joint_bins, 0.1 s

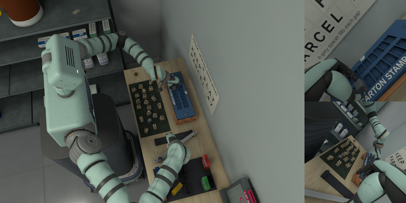R joints 57 84 -60 116 133 -62 -35, 398 -235 178, 0 0 -100, 9 100 0, 60, tips 13 -11 103, 13 88 104, 5 36 63. L joints 56 42 -61 102 55 -90 98, 522 114 78, 0 0 -100, -100 1 0, 11, tips 13 -24 103, 13 -60 105, 6 -36 59. Torso joints 281. Base. Camera 276 -570 1321, 7 45 -89, 97 -24 -4

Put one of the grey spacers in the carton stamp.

128 128 128 128 128 128 128 190 128 128 128 128 128 128 128 128 128 130 129 130 131 132 124 129 60 128 129 128 128 128 128 128 128 128 128 128 128 128
